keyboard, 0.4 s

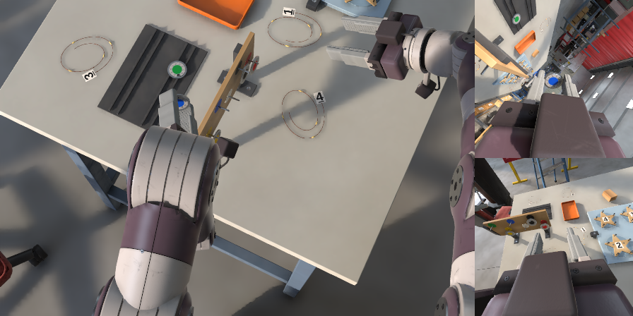R 177 1075 541, -79 48 39, 45 1 89, 50. L -94 1071 420, -13 29 95, -51 -84 19, 37. Base. Camera 2160, 0 95 30, 100 0 0

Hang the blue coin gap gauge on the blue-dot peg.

L> d46 f1 s21 i6 e3 j14 x11
